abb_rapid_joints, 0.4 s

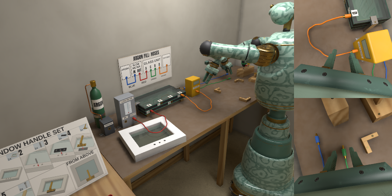R joints 88 12 -116 50 -131 108 -73, 563 -246 73, -10 -50 -86, -98 18 1, 38. L joints 106 34 -119 114 -143 109 -69, 448 239 153, 22 45 -87, 91 -42 1, 38. Torso joints 402. Base. Camera -515 1432 749, 75 -50 -43, -58 -81 -9
T_ROB_R: MoveAbsJ [88.3,11.9,-115.9,50.4,-130.9,108.5,-73.1], vmax, fine, tool0;
T_ROB_R: g_MoveTo 37.7;
T_ROB_L: MoveAbsJ [105.9,34.1,-119.1,114.1,-143.3,109.3,-68.5], vmax, fine, tool0;
T_ROB_L: g_MoveTo 37.8;
Set_torso [401.8];
Set_base [0.0,0.0,0.0];

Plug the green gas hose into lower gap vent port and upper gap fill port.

T_ROB_R: MoveAbsJ [87.6,11.2,-115.6,48.4,-130.8,107.8,-73.2], vmax, fine, tool0;
T_ROB_L: MoveAbsJ [105.9,34.2,-119.1,114.0,-143.3,109.2,-68.6], vmax, fine, tool0;
Set_base [0.0,-0.1,0.0];
